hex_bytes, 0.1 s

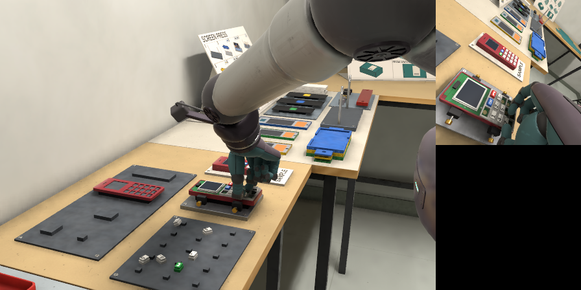R 55 357 783, 1 100 0, 46 0 89, 7, tips 18 31 107, 18 63 108, 6 43 69, -10 41 60, -22 41 54. Base. Camera 385, 0 31 95, 100 -1 0

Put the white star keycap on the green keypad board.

8028027E9800800800EB7800800800800800800800800800800800800800800800800800800
